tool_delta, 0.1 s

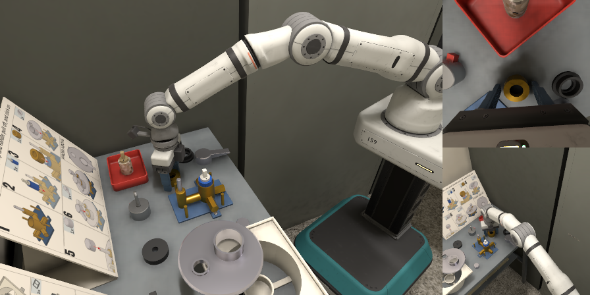R -157 618 636, 0 100 1, 17 -1 98, 66. Base. Camera 633, -2 63 78, 100 3 0

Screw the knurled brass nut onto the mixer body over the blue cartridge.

R500501500500500500460 B500500500
